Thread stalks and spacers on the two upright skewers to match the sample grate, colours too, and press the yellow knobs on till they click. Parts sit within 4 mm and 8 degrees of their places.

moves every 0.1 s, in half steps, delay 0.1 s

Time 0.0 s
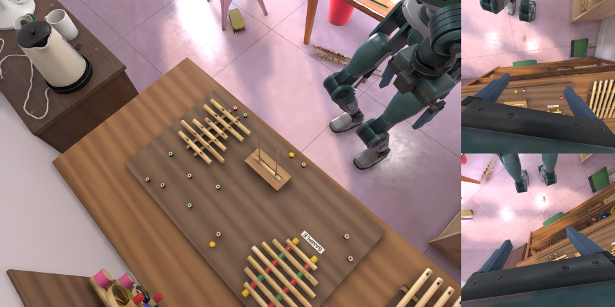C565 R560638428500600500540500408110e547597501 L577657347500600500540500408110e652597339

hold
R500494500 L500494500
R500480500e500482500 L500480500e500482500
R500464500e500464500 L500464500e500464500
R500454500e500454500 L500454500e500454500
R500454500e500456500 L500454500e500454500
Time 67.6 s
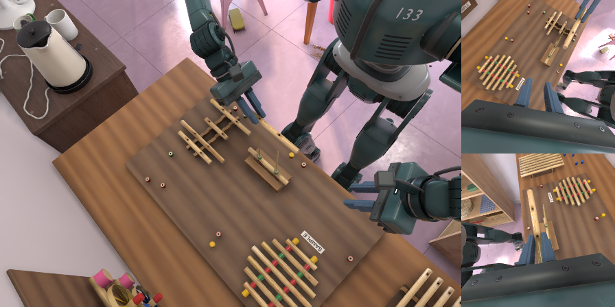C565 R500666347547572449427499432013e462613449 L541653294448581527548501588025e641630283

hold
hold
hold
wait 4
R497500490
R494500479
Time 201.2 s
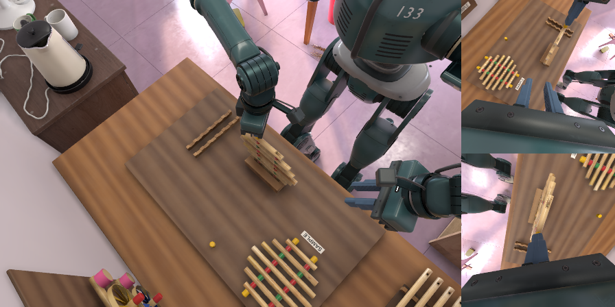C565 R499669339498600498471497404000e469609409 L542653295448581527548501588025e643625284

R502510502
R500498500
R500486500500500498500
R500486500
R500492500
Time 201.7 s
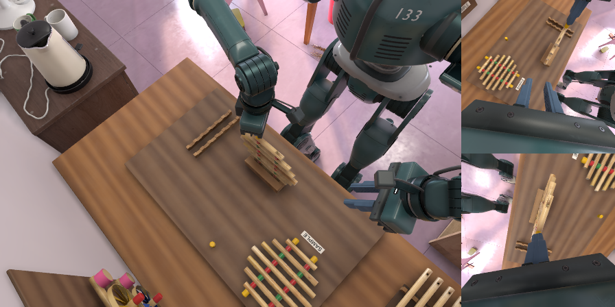C565 R499667339500600499471499404000e469608409 L541653294448581527548501588025e642626284

hold
hold
R500486500500502498525 L488508499500498500500
R500474502498508494500e501486510 L472518498502496502500
R500476506495518488500 L448534494502494504500
R497488510491526481500 L429548490504490504500
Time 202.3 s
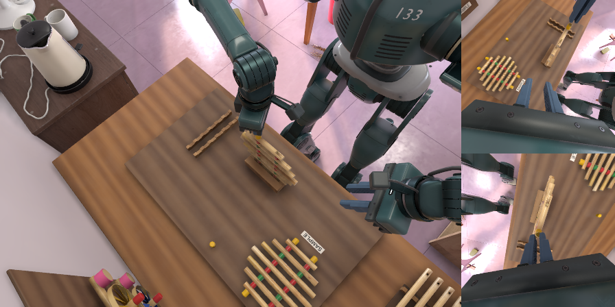C565 R499664340502600499469499405012e470606410 L538655294447581527547501588025e640626283

R493500513490530479500 L415556489504488506500
R489506517490530479500 L409558487503484508500
R482504523489530481500 L407560485503482508500
R474500530487532481500 L409560483501480508500
R461492539485532481500 L409560481501478508500
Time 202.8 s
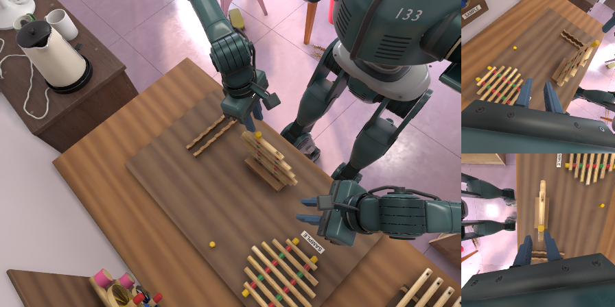C565 R496663344518598487445499416025e464610423 L516669290440577523536500593025e624630279

R450484550485532483500 L409562481501478508500
R443476560485532485500 L409564483502478506500e425520504
R436474567485532485500e505518617 L411566483500480506500
R434474571483530487500 L411562483500482504500
R436476571481530488500 L413564483500484504500
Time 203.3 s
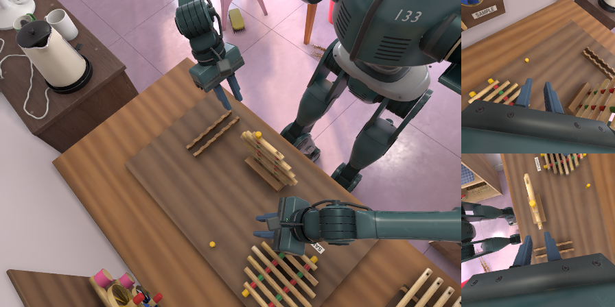C565 R482659358526591467423499437025e461616450 L492686285432573512518500598025e604636280

R445482566483526489500 L415568485500484504500
R453484556487522491500 L419566486500486502500
R467488539490516495500 L431560488500488502500
R480492524494510498500 L445550490500490502500
R491498511 L462536493
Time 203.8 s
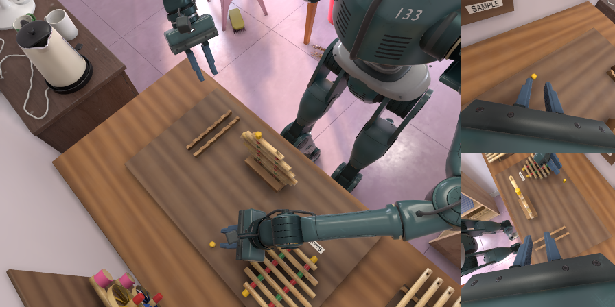C565 R468654373524582449410499456025e468623475 L471703282430571504506499600025e582646288

L480524496498496500500
R500500500500500500500 L492512497
hold
hold
hold
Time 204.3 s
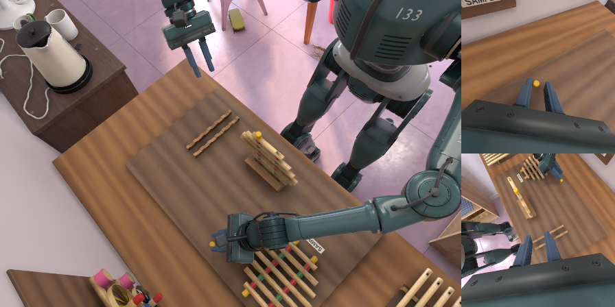C565 R467653375524582447410499457025e469624476 L466709281430571501502500600025e576650292

hold
L494510498
L488522497500500502500
L484532499
L484532499
L488526501
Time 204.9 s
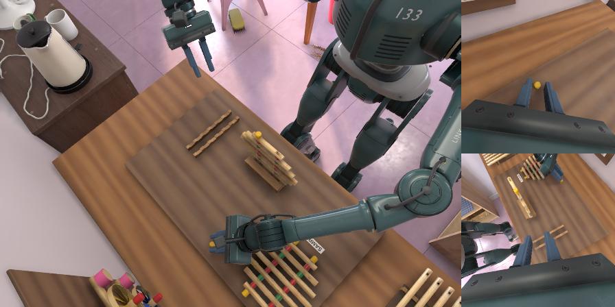C565 R467653375524582448410499457025e469624476 L464713280429571501502500600025e573653295

L494514500
L498506500
hold
hold
hold
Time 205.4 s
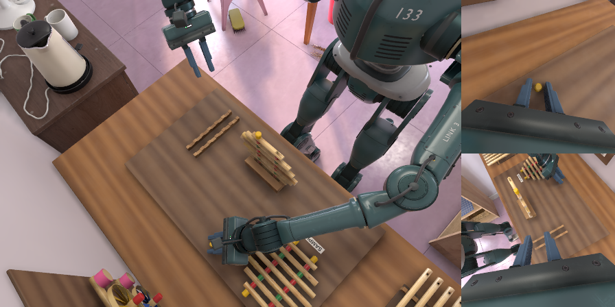C565 R467653375524582448410499457025e469624476 L462717280429571501502500600025e570656298

L500500498500500500475
hold
hold
L500500502
hold
hold
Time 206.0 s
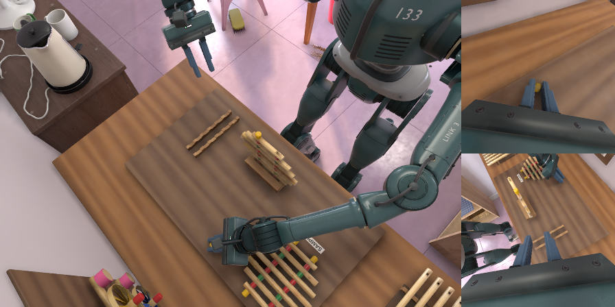C565 R467653375524582448410499457025e469624476 L462717280429571501502500600014e570656298

hold
L502496500
L504490500
L508482501
L519468508
L537448519
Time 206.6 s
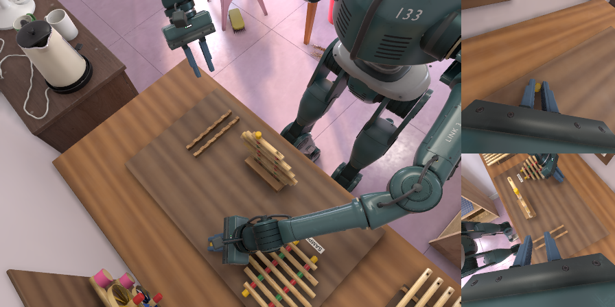C565 R467653375524582448410499457025e469624476 L463715281429571501502500600014e572654296

R500500500 L549432534
L556428547
L558428553
L558428555
L556426553
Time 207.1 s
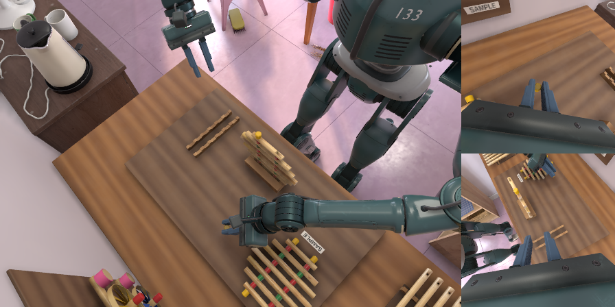C565 R467653375524582447410499457025e469624476 L475698290429570501502501600014e586640285

L554422552
L554420552
L554422552
L554426554
L558432557e534460497
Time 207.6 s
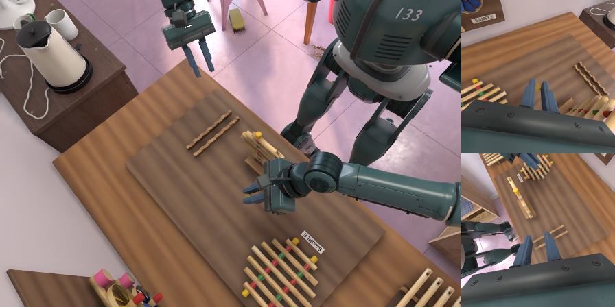C565 R467653375524582448410499457025e469624476 L488679303429570502503500600014e600629280

L563442561
L567456565
L563474561
L556490555
L541502539
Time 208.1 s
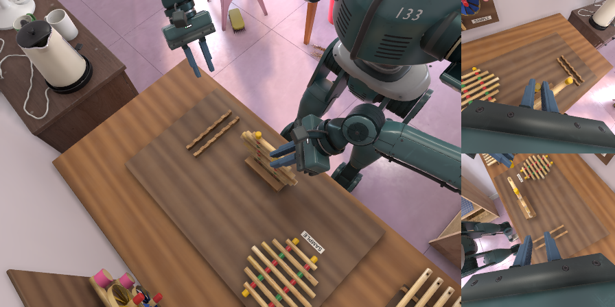C565 R467653375524582448410499457025e469624476 L506664321429570502503500600014e609622280

L524512524e504500500
L511512511
L504506506
hold
hold
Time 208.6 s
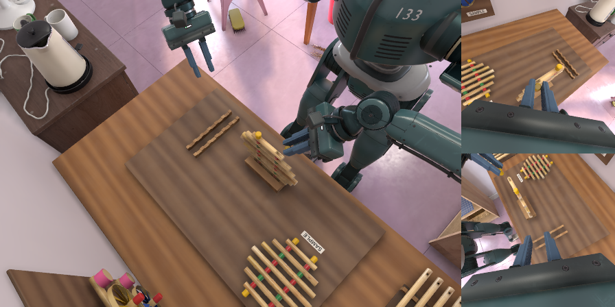C565 R467653375524582448410499457025e469624476 L513665327429570502503500600014e610622279

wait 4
L490500501
L480500502
L472502504
L474506504
L484514503
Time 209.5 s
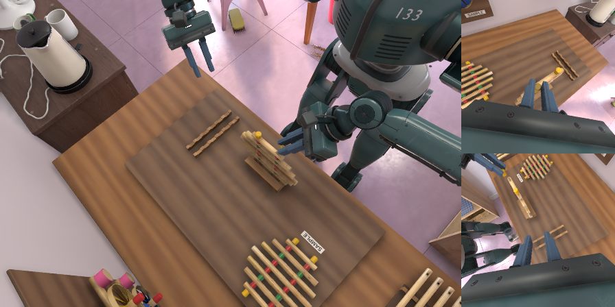C565 R467653375524582448410499457025e469624476 L509665328429571502503500600014e606622280

L496522500
L500518500
L500512500
L500506500
hold
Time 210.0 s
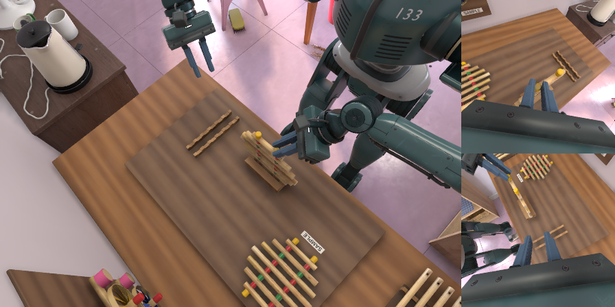C565 R467653375524582448410499457025e469624476 L507669328429570502503500600014e604625280

hold
hold
L500500500500500498510
L500500500500500498507
hold
hold
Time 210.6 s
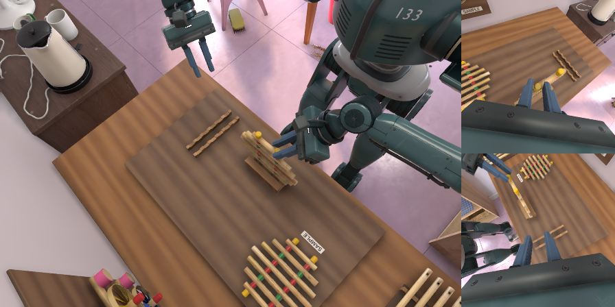C565 R467653375524582448410499457025e469624476 L507670328430571503503499600021e604625280

L500498500500500496500
L500494500501500488500
L500492500500500480500
L500494498498500472500e469458512
L500496498499500468500
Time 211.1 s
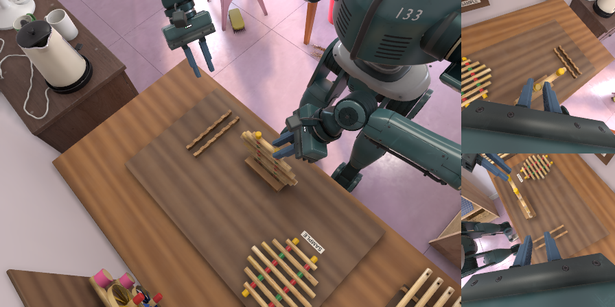C565 R467653375524582448410499457025e469624476 L507669328438578503503499600021e601622281

L502498500499500466500
L502498500499500464500
L502498500499500466500
L502498500499500466500
L502498500497500466500
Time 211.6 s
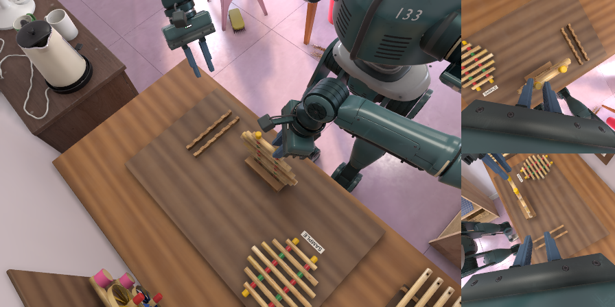C565 R467653375524582448410499457025e469624476 L507668328465594502503499600021e590614285

L502498500497500466500
L504498500499500466500
L504498498500500470500
L502500498500500478500
L500500500499500488500
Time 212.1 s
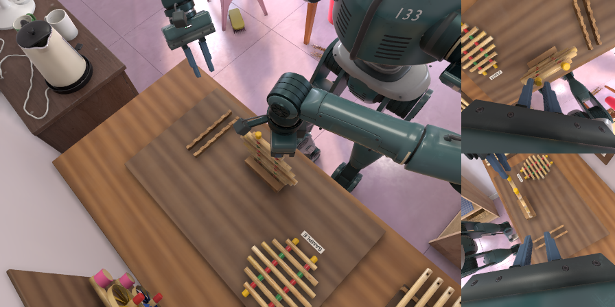C565 R467653375524582448410499457025e469624476 L508668328492600502503499600021e578611291

L500500500498500494500
hold
hold
L500500500500500502479
hold
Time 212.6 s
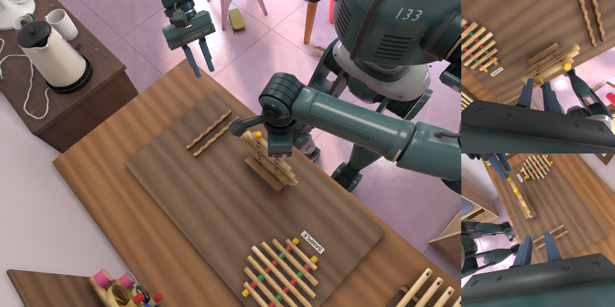C565 R467653375524582448410499457025e469624476 L508668328499600501503499600020e575611293

hold
hold
L500502500
L502510502
L504520502
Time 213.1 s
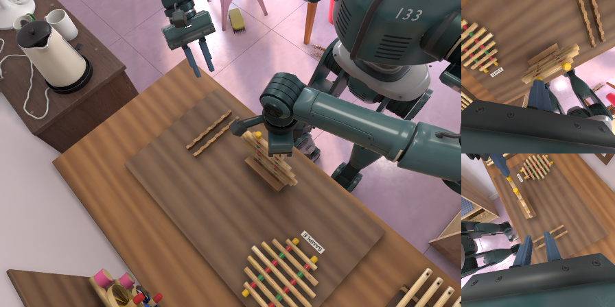C565 R467653375524582448410499457025e469624476 L508668328498600501503499600000e576611293

L502526502
L502530502
R498502498 L502538502
L500540500
L500542500
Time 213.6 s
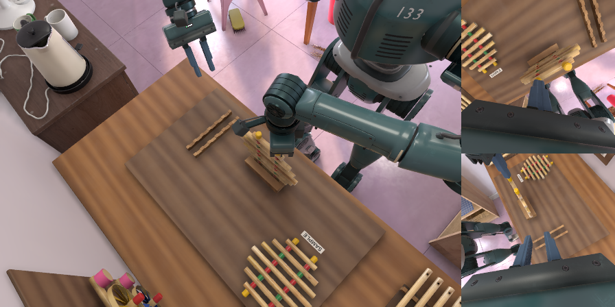C565 R468653375523582447410498457025e469624476 L508670328497600500503500600000e576612293

L500538500
L500524500
L500508500
L500496500
L500484502
L500484502
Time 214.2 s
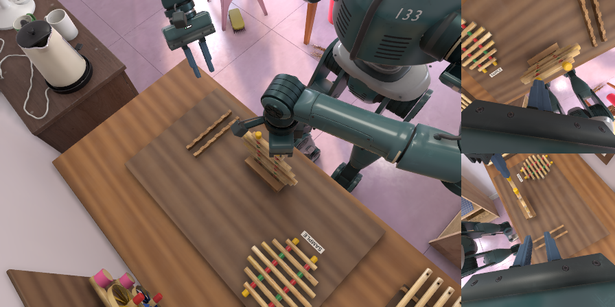C565 R467653375524582448410499457025e469624476 L508669328498600501503499600000e576612293

L500492500
hold
hold
L502490498500500500540
L508478497500500500540
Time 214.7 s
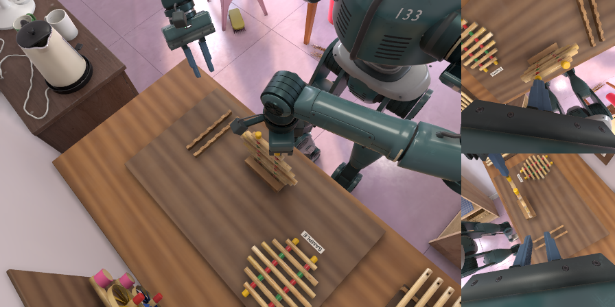C565 R467653375524582448410499457025e469624476 L508667328498600501503499600000e576611293

L521464486500500500540
L538458473500500500540
L557458460500500500540
L570462453500500500540e576482472
L572466450500500500540
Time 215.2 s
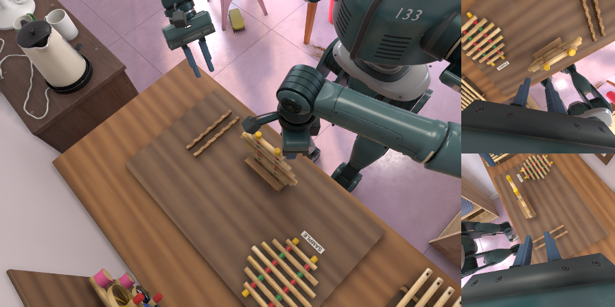C565 R467653375524582447410499457025e469624476 L516658323498600501503499600035e585607289

L570470451500500498536
L561476459
L547480468
L532488478
L519494487
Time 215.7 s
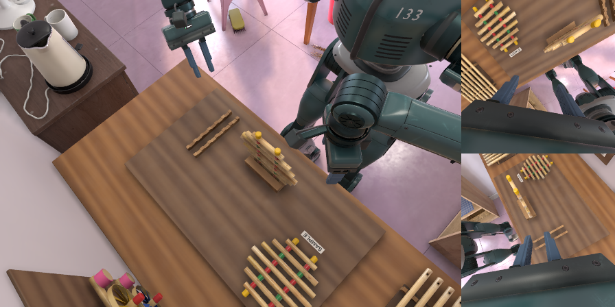C565 R467653375524582448410499457025e469624476 L533651311498600501503499600080e604606284

L509496493
hold
L500500500
hold
hold
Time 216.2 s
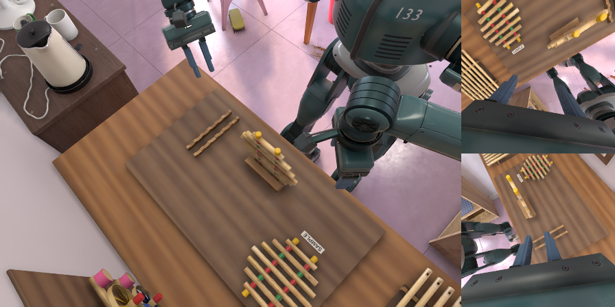C565 R467653375524582448410499457025e469624476 L536650310498600501503499600080e607606284

hold
hold
hold
hold
hold
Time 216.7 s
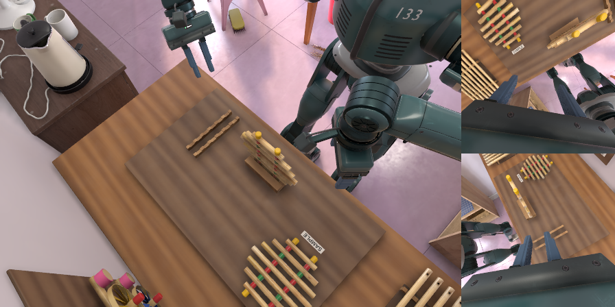C565 R467653375524582448410499457025e469624476 L536650310498600501503499600080e607606284

done
